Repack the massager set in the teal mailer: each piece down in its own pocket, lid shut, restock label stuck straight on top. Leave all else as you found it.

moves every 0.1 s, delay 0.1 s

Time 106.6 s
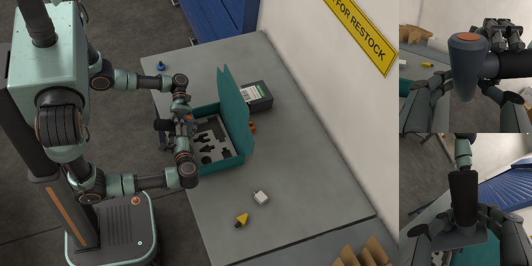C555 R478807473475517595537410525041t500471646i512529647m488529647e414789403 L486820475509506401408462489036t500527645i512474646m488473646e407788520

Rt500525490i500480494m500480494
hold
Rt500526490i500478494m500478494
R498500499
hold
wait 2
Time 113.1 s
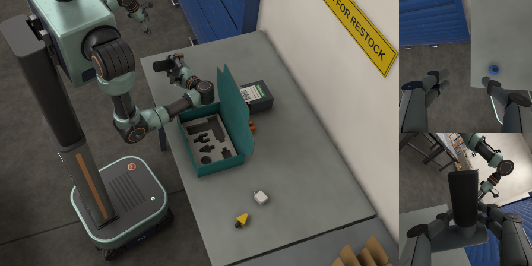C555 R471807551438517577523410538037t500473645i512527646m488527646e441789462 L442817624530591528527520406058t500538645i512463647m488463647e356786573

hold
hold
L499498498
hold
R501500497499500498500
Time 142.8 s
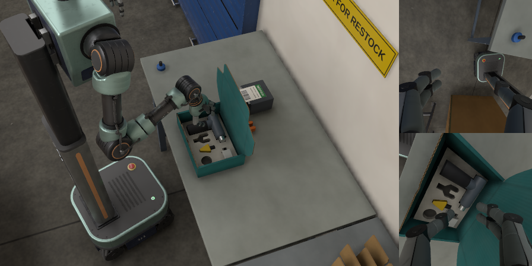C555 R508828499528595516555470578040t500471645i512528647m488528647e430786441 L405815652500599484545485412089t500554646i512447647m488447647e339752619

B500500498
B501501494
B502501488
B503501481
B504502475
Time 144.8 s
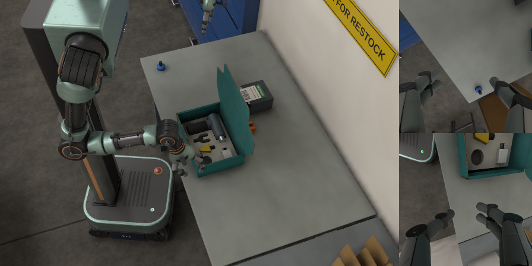C555 R493828437532595494592470524040t500471645i512528647m488528647e397786442 L513815620489599487477485404089t500554646i512447647m488447647e436752638

B514506415
B514506416
B514506417
B514505417
B513505419
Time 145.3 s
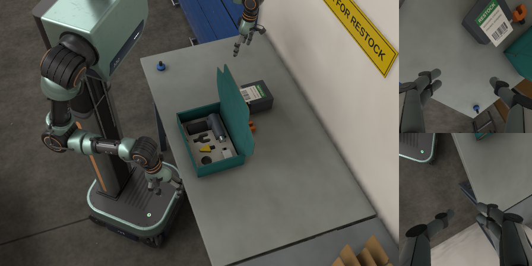C555 R472828414528595484595470494040t500471645i512528647m488528647e383786450 L550815582486599491448485416089t500554646i512447647m488447647e482752623

B513506420
B513506422
B513505424
B512505427
B512505430
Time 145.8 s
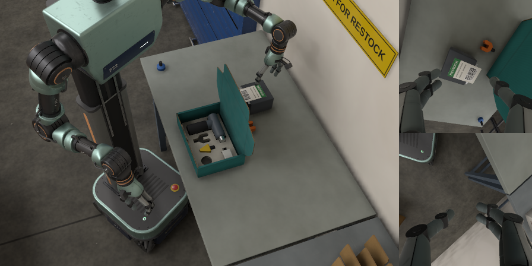C555 R448828401522595476589470466040t500471645i512528647m488528647e373786461 L572815538484599496425485435089t500554646i512447647m488447647e519752597

B511505434
B510504440
B509504443
B508504449
B508504454
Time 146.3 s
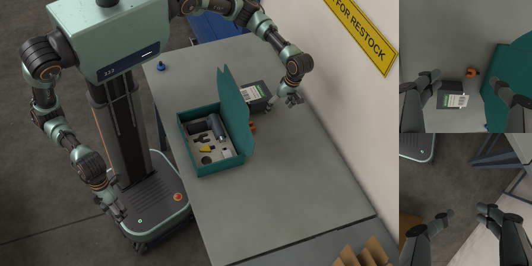C555 R426828395516595472579470446040t500471645i512528647m488528647e368786472 L579815499484599500412485455089t500554646i512447647m488447647e543752568

B507503459
B506502465
B505502469
B504502476
B503502482
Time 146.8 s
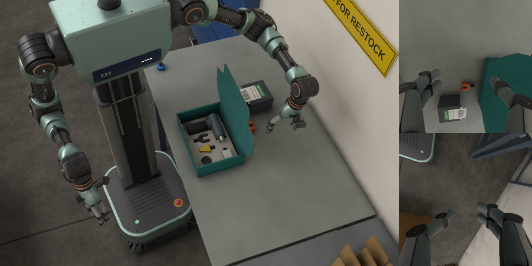C555 R413828394512595470570470435040t500471645i512528647m488528647e366786479 L579815476484599502407485467089t500554646i512447647m488447647e553752548

B501501489
hold
hold
hold
hold
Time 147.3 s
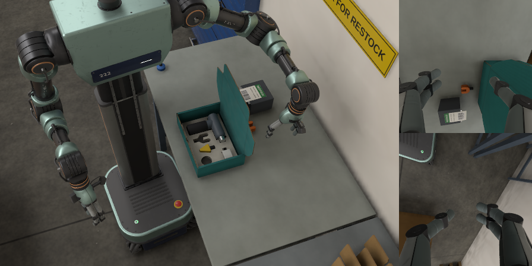C555 R410828395511595469568470433040t500471645i512528647m488528647e365786481 L578815472484599502406485470089t500554646i512447647m488447647e555752543

hold
L494507509500500497500t500498500i500502500m500502500
L488517521501500493500t500494500
L483525532501500491500t500498500
L479531538501499490500t500496500i500502500m500502500
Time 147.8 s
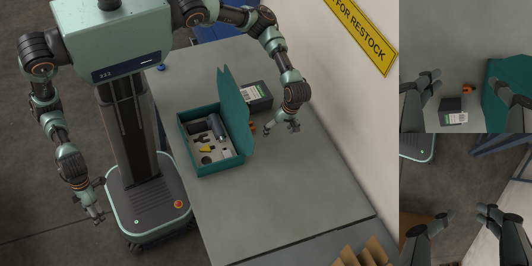C555 R411828395511595470568470433040t500471645i512528647m488528647e365786481 L575821478491600504405492470085t500551646i512449647m488449647e555748548

L477534541500499490500t500494500i500504500m500504500
L476536543500499492500t500493500i500505500m500505500
L475534542499499494500t500503500i500499500m500499500
L475530539i500498500m500498500
L474524535499499500500
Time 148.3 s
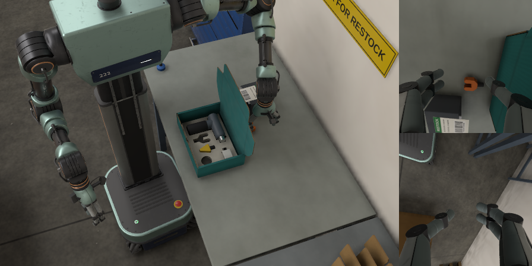C555 R410828395511595470568470433040t500471645i512528647m488528647e365786481 L563840500506600503405506468079t500547646i512451647m488451647e554736562

L474520531498498502500
L480514522498499503500
L487510514499499504500
L494505506499500503500
L497501502499500502500
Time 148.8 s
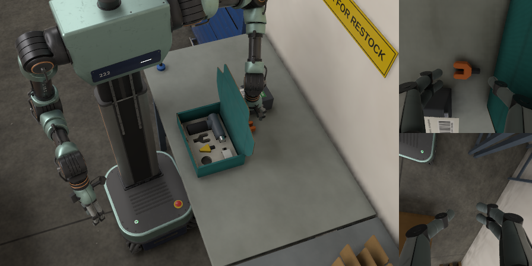C555 R410828395511595469568470433040t500471645i512528647m488528647e366786481 L553849513501600500406501466084t500551646i512450647m488450647e549735569

hold
hold
hold
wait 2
L500499499
hold
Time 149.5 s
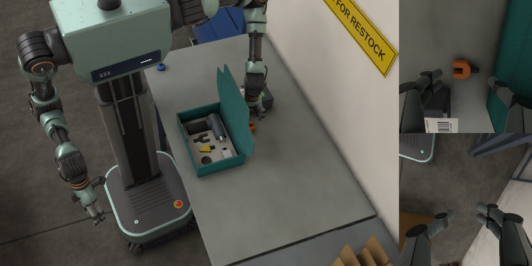C555 R410828395511595469568470433040t500471645i512528647m488528647e366786481 L553849513500600500406500466084t500551646i512450647m488450647e549734569

hold
hold
L500508500500501500500
L499517500
L498520500501501500500
L498521500t500494500i500504500m500504500
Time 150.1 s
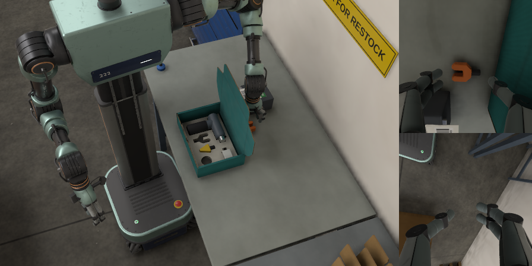C555 R411828395511595470568470433040t500471645i512528647m488528647e366786481 L553853513500600500406500467084t500551646i512450647m488450647e543742571

L499519500t500486500i500512500m500512500
L499514500t500487500m500512500
Lt500492500i500512500m500512500
L499501500t500505500i500503500m500503500
Lt500498500i500507500m500506500
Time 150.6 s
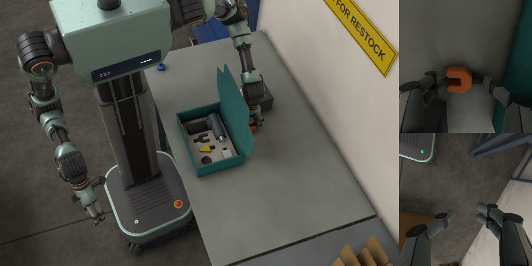C555 R410828395511595469568470433040t500471645i512528647m488528647e366786481 L553861513500600501405500467065t500541646i512459647m488459647e532754571

Lt500490499i500509499m500509499
Lt500483498i500511499m500511499
hold
L500498500t500483497i500513498m500513498
L501490500500501499500
L505482499500502499500
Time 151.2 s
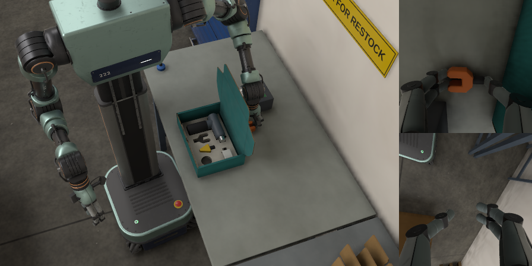C555 R410828395511595469568470433040t500471645i512528647m488528647e366786481 L553861512500600501405500468062t500542646i512462647m488462647e532754571

L518479495500504499500
L532478490500506500500
L541477487501508502500
L546475486501508504500
L547473486500507506500
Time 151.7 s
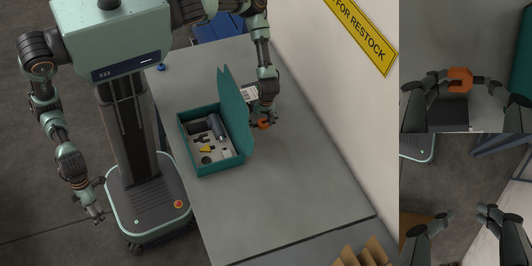C555 R410828395511595469568470433040t500471645i512528647m488528647e366786481 L568849508499600501402499478062t500542645i512462647m488462647e548741566

L548471487500507506500
L547471488500506506500
L545472489500505507500
L539475491500504506500
L533479493500503505500
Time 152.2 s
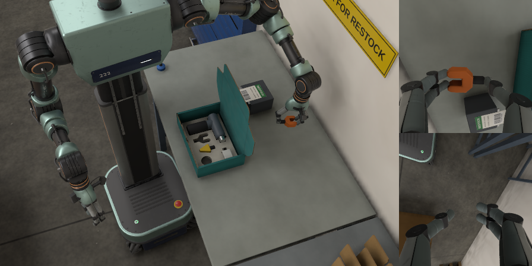C555 R411828395511595469568470433040t500471645i512528647m488528647e366786481 L594834501486599502402487489062t500541645i512462647m488462647e557738555

L523485496500502504500
L514490497500501502500
L507494499
L501497500500501500500
hold
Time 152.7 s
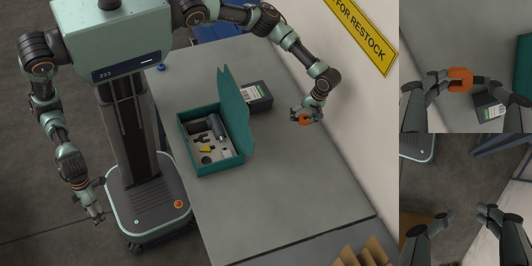C555 R411828395511595470568470433040t500471645i512528647m488528647e365786481 L604829499481598502402481491062t500541645i512462647m488462647e558745547

hold
hold
hold
B500499502
B501497507
B503493514
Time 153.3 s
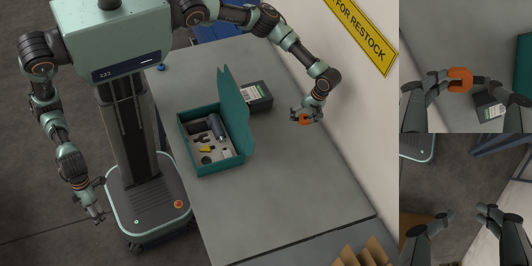C555 R411828395511595470569470434040t500471645i512528647m488528647e365786481 L604829500481598502402481492062t500541645i512462647m488462647e558745547

B506489522
B507485530
B509481537
B510478543
B512475550
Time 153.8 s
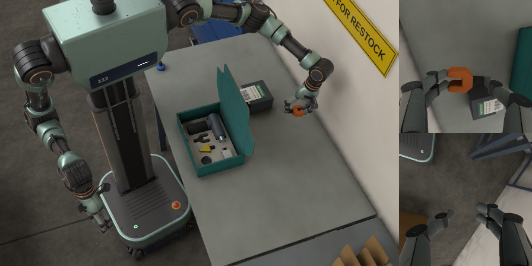C555 R418828386515595471575470441040t500471645i512528647m488528647e363786469 L599829511481598500404481481062t500541645i512462647m488462647e549745553

B514473557
B515471561
B517467567
B518466570
B519464574
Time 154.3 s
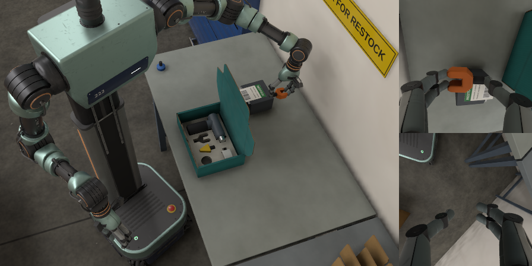C555 R436828372521595475587470460040t500471645i512528647m488528647e364786441 L583829535481598496411481460062t500541645i512462647m488462647e527745564

B520463577
B520461580
B521461581
B521461582
B521461581
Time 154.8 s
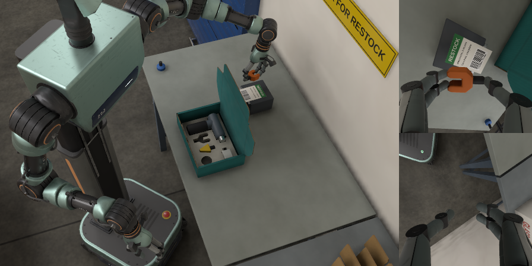C555 R464828360527595482595470488040t500471645i512528647m488528647e375786405 L555829560483598490427481435062t500541645i512462647m488462647e494745570

B521460583
B521461580
B520462579
B520463577
B519465574
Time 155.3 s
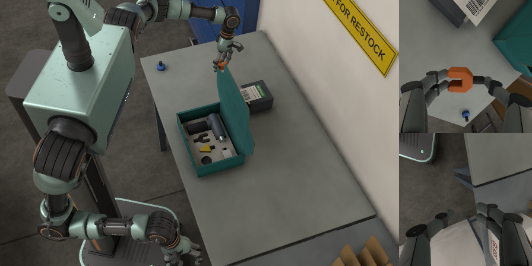C555 R495828357531595492594470517040t500471645i512528647m488528647e396786372 L521829575487598486450481415062t500541645i512462647m488462647e459745566

L499499500 B518466570
B516469565
B514472559
B513474555
B511477547
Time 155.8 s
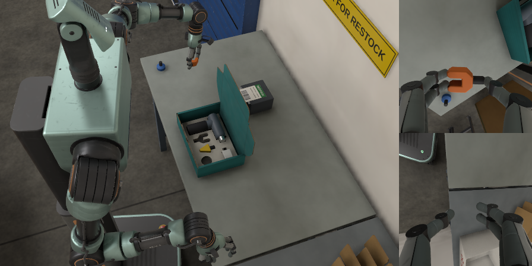C555 R520828361532595500587470540040t500471645i512528647m488528647e422786351 L491829579491598483473481406062t500541645i512462647m488462647e432745554

B510480541
B508483534
B506486527
B504490520
B503494512
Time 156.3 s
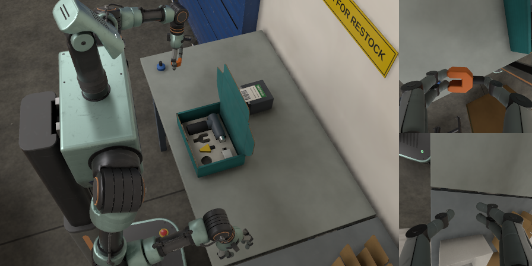C555 R533828366532595504580470552040t500471645i512528647m488528647e438786342 L475829578493598482486481403062t500541645i512462647m488462647e418745545

hold
hold
hold
hold
hold
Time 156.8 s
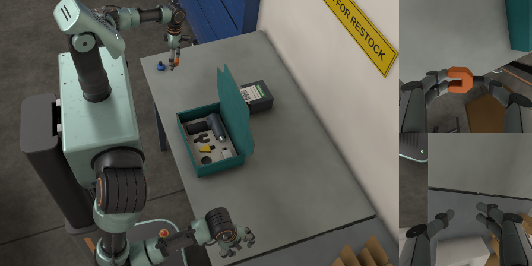C555 R534828367532595505580470553040t500471645i512528647m488528647e440786341 L473829578494598482487481403062t500541645i512462647m488462647e417745543

hold
L504498486503503498500
L509499473507507497500
L513499459509512496500
L516500448511516494500
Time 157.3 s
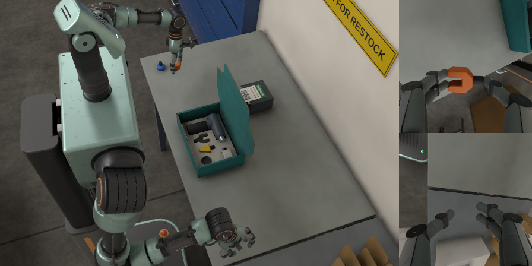C555 R534828367532595505580470553040t500471645i512528647m488528647e441786341 L476829571495599489480488403062t500541645i512462647m488462647e413742544

L518501442510519495500
L519501440509521496500
L521501440509523497500
L519501443508523498500
L518501447506521499500
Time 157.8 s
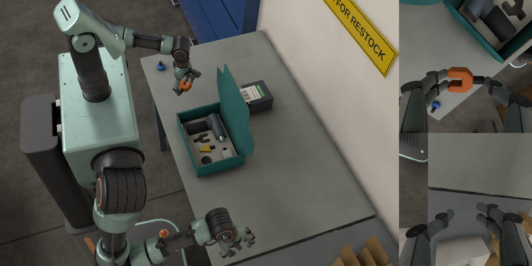C555 R534828367532595505580470553040t500471645i512528647m488528647e441786341 L486830540503600508444508418062t500541645i512462647m488462647e407752536

L516501449505520501500
L516504450503520502500
L517507450502520503500
L518514449500521503500
L519521450498522504500
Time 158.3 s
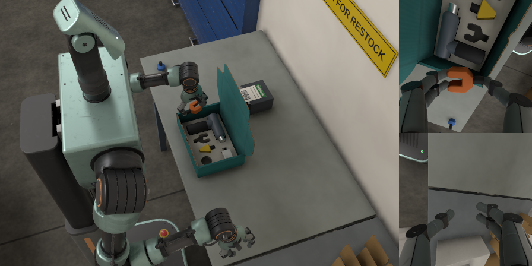C555 R534828367532595505580470553040t500471645i512528647m488528647e441786341 L496833512505599513416511446062t500541645i512462647m488462647e413782501

L516528461496518504500
L512534473493514503500
L506533486493509502500
L502525495495504502500
L500515499497501501500
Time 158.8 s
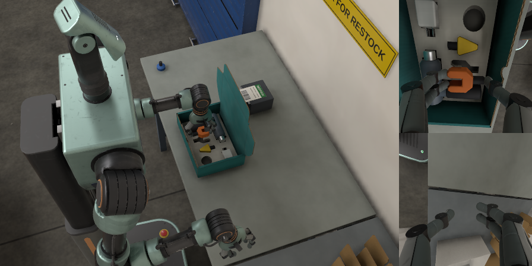C555 R535828367532595505580470553040t500471645i512528647m488528647e441786341 L503849496500600503405501469062t500541645i512462647m488462647e424789478

L499506500
hold
hold
hold
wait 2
L499500500500501500500
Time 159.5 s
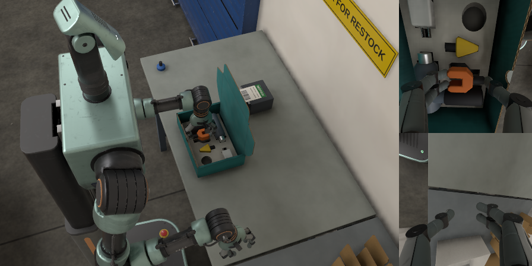C555 R534828367532595505580470553040t500471645i512528647m488528647e441786341 L503852496500600501405500470062t500541645i512462647m488462647e425789479

L498500500
hold
hold
L499499500
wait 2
L500501500500499500500
L501503499
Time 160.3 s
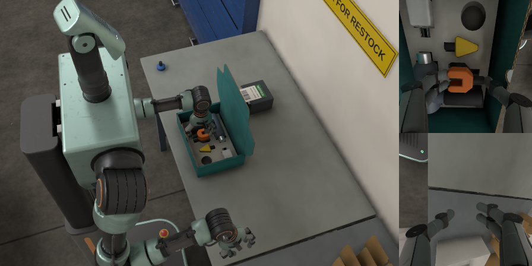C555 R534828367532595505580470553040t500471645i512528647m488528647e441786341 L502852497500600501404500470062t500541645i512462647m488462647e425789479

L502504499
L502504499500499499500
L501504499
L500504499
L500503500
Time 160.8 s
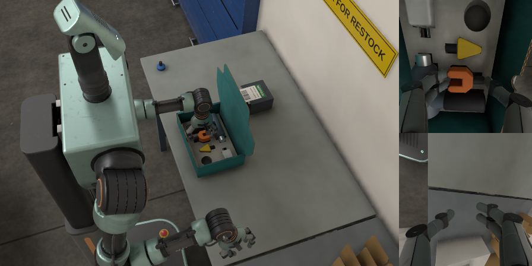C555 R534828367532595505580470553040t500471645i512528647m488528647e441786341 L504855496500600501405500469062t500541645i512462647m488462647e426789478

L500502500
L499503500
L499503500
L499502500
hold
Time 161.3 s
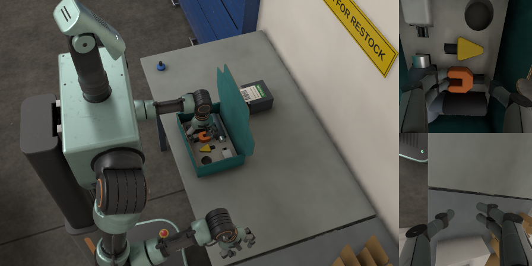C555 R534828367532595505580470553040t500471645i512528647m488528647e441786341 L504857496500600501405500469062t500541645i512462647m488462647e427789478

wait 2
Lt500492499i500507499m500507499
Lt500501500i500501500m500501500
Lt500501500i500498500m500498500
Lt500502500i500497500m500497500
Lt500502500i500497500m500497500
hold
L499493500t500491500i500509500m500509500
L499483500t500488500i500512500m500512500
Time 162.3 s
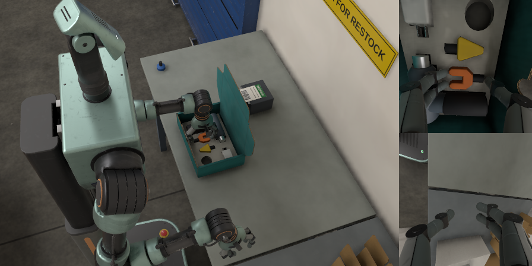C555 R534828367532595505580470553040t500471645i512528647m488528647e441786341 L504857496500600501405500469069t500545645i512459647m488459647e427789478

L497474504498497501500t500488500i500512500m500512500
L494467512496492501500t500490500i500505500m500505500
L491465523495488501500t500495500i500505500m500504500
L487468535495485501500t500498500i500501500m500501500
L485471546496482500500t500495499i500506499m500506499
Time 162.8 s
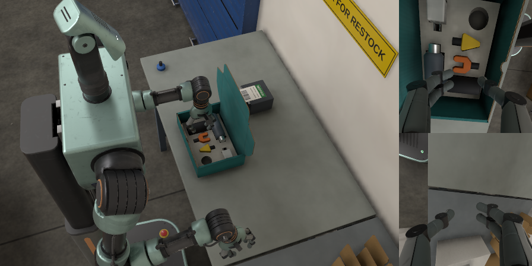C555 R534828367532595505580470553040t500471645i512528647m488528647e441786341 L502843501499600496409498459043t500531646i512470647m488470647e424787489

L483477553496481500500t500498500i500502500m500502500
L482483556497480500500t500495499i500504499m500504499
L481489558498479500500t500500501i500499500m500499500
L481494557499480499500t500501500
L480497558499479498500
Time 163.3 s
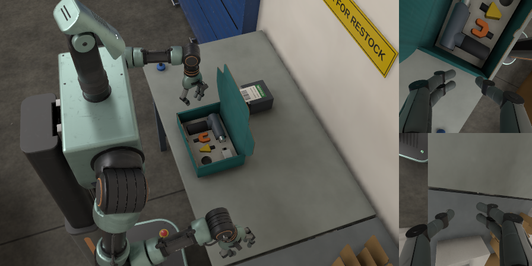C555 R534828367532595505580470553040t500471645i512528647m488528647e441786341 L493832530502600491429494429035t500526645i512474646m488475646e414766526

L479501557499479498500t500501500
L479504555500479498500
L477507556500479498500
L475508554500479497500
L472509554501479497500
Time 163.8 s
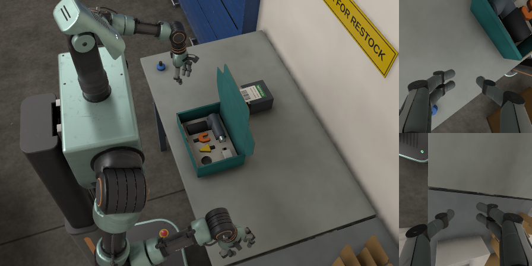C555 R534828367532595505580470553040t500471645i512528647m488528647e441786341 L482834562509599491462495408038t500528645i512473646m488473646e409743542

L471509553502479496500
L469509550501479495500
L465508550501478495500
L465507545502478494500
L468505536503480493500
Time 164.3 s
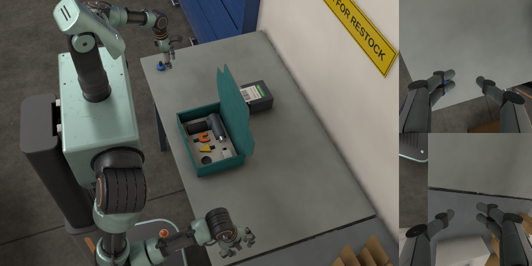C555 R534828367532595505580470553040t500471645i512528647m488528647e441786341 L466840591519598497502497400038t500528645i512473646m488473646e409740543

L473505526504483494500
L483504515504487494500
L491503506503492496500
L496501502501496498500
hold
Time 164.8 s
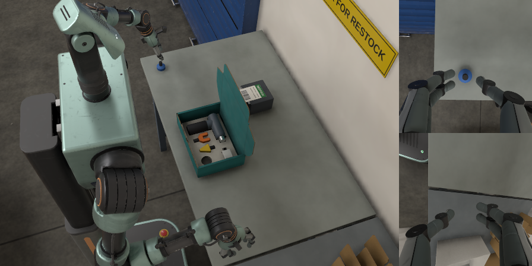C555 R534828367532595505580470553040t500471645i512528647m488528647e441786341 L455842605529595509530500405038t500528645i512473646m488473646e407741542

hold
hold
hold
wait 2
L500498498
hold
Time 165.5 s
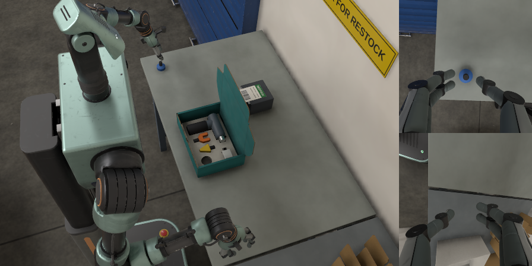C555 R534828367532595505580470553040t500471645i512528647m488528647e441786341 L455843605530595509531499405038t500528645i512473646m488473646e407741542

hold
hold
L499508498501500500500
L499517497
L499522496
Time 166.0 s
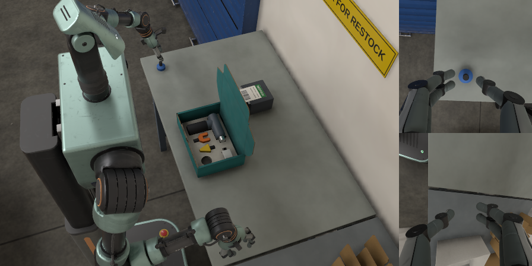C555 R534828367532595505580470553040t500471645i512528647m488528647e441786341 L454845605529595510531500405038t500528645i512473646m488473646e407742542

L499522497t500496500i500504500m500504500
L499520498t500495500i500505500
L500515498t500495500m500504500
L500507498t500495500i500505500m500504500
L499501499t500495500i500505500m500504500
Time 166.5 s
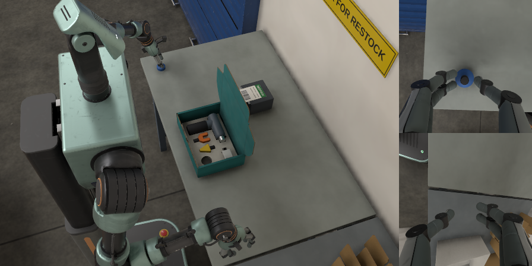C555 R534828367532595505580470553040t500471645i512528647m488528647e441786341 L455856604530595510531500405029t500523645i512477646m488477646e414754537

Lt500495500m500504500
Lt500495500i500505500m500504500
Lt500495500i500505500m500504500
Lt500495500m500504500
Lt500495500i500505500m500504500
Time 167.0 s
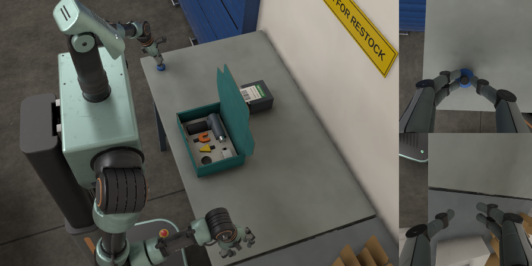C555 R534828367532595505580470553040t500471645i512528647m488528647e441786341 L454856604529595510531500405015t500516645i512484646m488483646e415755537

Lt500495500i500505500m500504500
Lt500495500i500505500m500504500
Lt500501500i500501500m500504500
Lt500497499i500502499m500501500
Lt500492496i500506497m500504498
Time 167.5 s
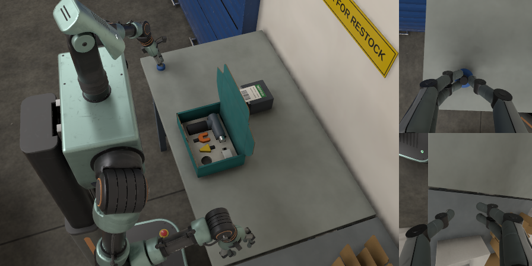C555 R534828367532595505580470553040t500471645i512528647m488528647e441786341 L454856604529595510531500405009t500513646i512487647m488486647e415755537

L500498499t500489495i500507497m500505497
L500490499502501501500t500490496m500506498
L502482497504504502500i500507498m500507498
L510482488507511504500t500492497
L520484478510518506500
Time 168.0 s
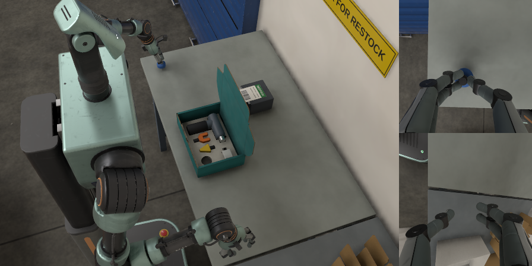C555 R534828367532595505580470553040t500471645i512528647m488528647e441786341 L455852603527595513526505404006t500510645i512488646m488486647e410751538

L529485468510521506500m500507497
L535484461509522507500
L538483457507521507500
L536483456505519506500
L534482454503519506500
